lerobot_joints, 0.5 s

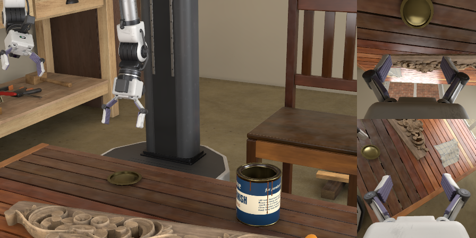R joints 106 -8 104 137 -53 -20, 603 -72 310, 53 60 -60, 85 -42 33, 96. L joints 95 -6 100 10 30 4, 541 222 166, 41 5 -91, -12 99 0, 96. Torso joints 616. Camera 1844 1156 708, -82 -47 -31, -49 87 -2
{"right_j1.pos": 106.5, "right_j2.pos": -8.1, "right_j3.pos": 103.5, "right_j4.pos": 137.0, "right_j5.pos": -52.5, "right_j6.pos": -20.2, "right_grip.pos": 100, "left_j1.pos": 95.1, "left_j2.pos": -6.1, "left_j3.pos": 100.2, "left_j4.pos": 9.8, "left_j5.pos": 29.7, "left_j6.pos": 3.6, "left_grip.pos": 100, "t1.pos": 616.3}

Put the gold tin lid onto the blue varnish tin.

{"right_j1.pos": 106.7, "right_j2.pos": -8.1, "right_j3.pos": 103.7, "right_j4.pos": 137.0, "right_j5.pos": -52.5, "right_j6.pos": -20.1, "right_grip.pos": 100, "left_j1.pos": 95.5, "left_j2.pos": -6.0, "left_j3.pos": 100.8, "left_j4.pos": 9.6, "left_j5.pos": 29.9, "left_j6.pos": 3.7, "left_grip.pos": 100, "t1.pos": 603.7}
